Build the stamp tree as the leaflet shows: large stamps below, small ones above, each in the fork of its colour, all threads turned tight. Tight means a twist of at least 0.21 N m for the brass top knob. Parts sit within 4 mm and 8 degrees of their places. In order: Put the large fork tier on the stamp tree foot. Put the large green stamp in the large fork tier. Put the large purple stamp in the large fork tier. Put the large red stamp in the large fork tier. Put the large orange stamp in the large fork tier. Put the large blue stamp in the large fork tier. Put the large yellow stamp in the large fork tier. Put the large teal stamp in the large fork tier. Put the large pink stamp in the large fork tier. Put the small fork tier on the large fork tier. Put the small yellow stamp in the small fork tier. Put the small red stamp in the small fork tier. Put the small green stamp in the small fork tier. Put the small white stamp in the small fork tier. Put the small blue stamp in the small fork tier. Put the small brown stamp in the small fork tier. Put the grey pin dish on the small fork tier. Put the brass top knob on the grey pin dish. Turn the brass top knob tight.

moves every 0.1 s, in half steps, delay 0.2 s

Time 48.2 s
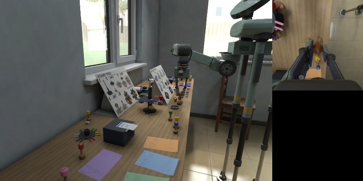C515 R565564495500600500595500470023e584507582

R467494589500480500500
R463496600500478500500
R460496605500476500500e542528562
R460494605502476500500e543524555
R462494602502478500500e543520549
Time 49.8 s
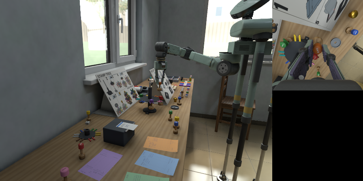C515 R544561550500600500599500511023e608513612

R499550496
R499560496
R496556491
R490540486
R485524481
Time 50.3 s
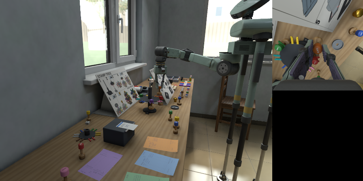C515 R543573548500600500599500511023e607519613

R480516478
R480512478
R480514478
R485516483
R491516488
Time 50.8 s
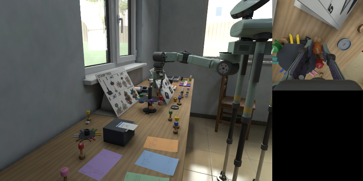C515 R538579543500600500599500511023e601522608

R494512493
hold
hold
hold
R500500500500498500511
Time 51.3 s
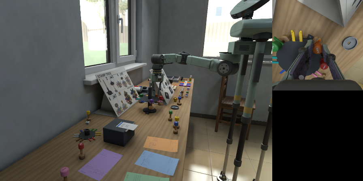C515 R537581541500600500599500511023e599523607

hold
hold
hold
hold
hold
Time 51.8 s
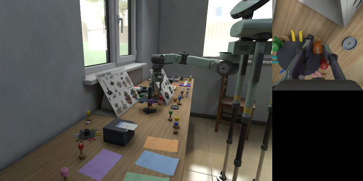C515 R537581541500600500599500512034e599523607

R500490500
R500472500
R502458501
R507458504
R518470506500500500503
R527484510
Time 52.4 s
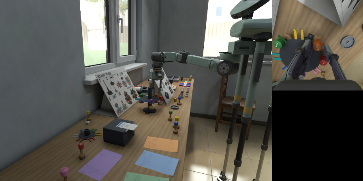C515 R537575541499600500599501512034e600519607

R544496518500500498504
R564506523
R579512528500500500504
R591516533
R593518534500502498504
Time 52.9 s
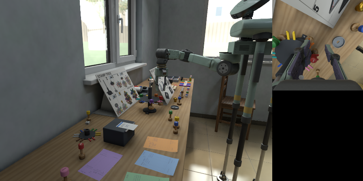C515 R549573546500600500599500512040e611518615

R593518534
R593518532500500498504
R588516531
R577514528
R556510519
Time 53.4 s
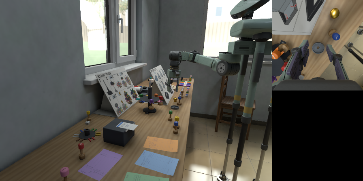C515 R577578556499600500599501511050e634522626

R536508512
R514502505
hold
hold
hold
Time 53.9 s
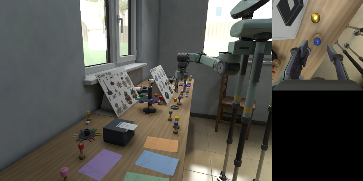C515 R585579559500600500599500511050e642523629

R498516500500500500495
R498534500500500500490
R498544500e499530504
R500546498
R500540498
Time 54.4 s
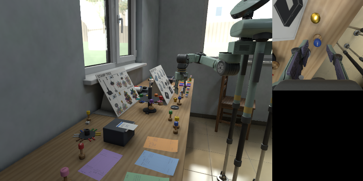C515 R585584559500600500599500511040e642526629

R500532500
R500516500
R500504500
hold
R500500500500500500461
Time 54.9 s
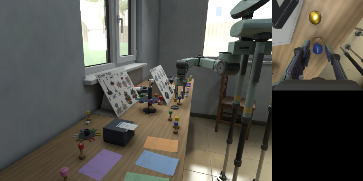C515 R585592559500600500599500511040e641530629

hold
hold
hold
hold
hold
hold
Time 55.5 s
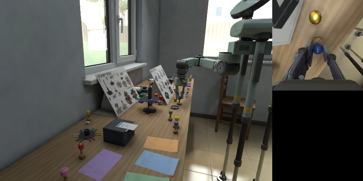C515 R585592559500600500599500511024e641530629

hold
R500496500
R500478500
R500454500
R500434500
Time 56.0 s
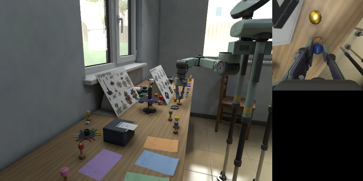C515 R585591559500600500599500511023e641529629

R500424500
R495428497
R492440492
R486452485
R481456482
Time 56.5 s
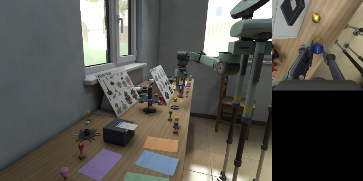C515 R584573558500600500599500511023e641520628

R476460477
R472468472
R466474465
R459476459
R443474446
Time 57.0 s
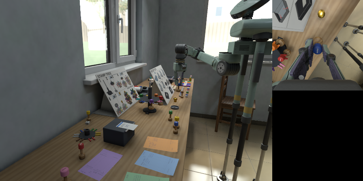C515 R578563552500600500599500512023e630512623

R434474436
R434476436
R435478440
R437482446
R438488450
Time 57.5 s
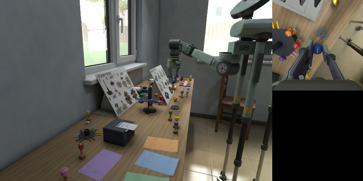C515 R562556536501600500599499512023e609506610

R436494452
R433496455
R430500458
R431504462
R427508465
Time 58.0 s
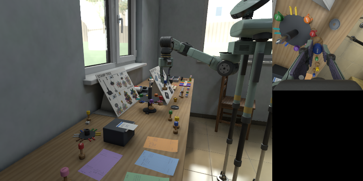C515 R545553523501600500599499511023e594504595

R423514466
R415518464
R406520464
R404522464
R409522467
